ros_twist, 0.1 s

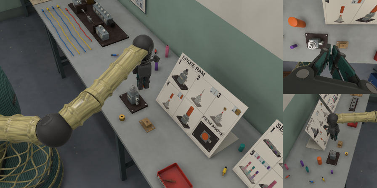R 848 -132 199, 0 0 -100, 13 -99 0, 7. Base. Camera 702 -1033 1130, 10 67 -74, 99 -15 0

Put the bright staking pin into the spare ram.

twist: {linear: {x: -0.057, y: 0.199, z: 0.001}, angular: {x: -0.01, y: -0.01, z: 0.14}}
gripper: {position: 0.000}
cmd_vel: {linear: {x: 0.000, y: 0.000}, angular: {z: 0.00}}
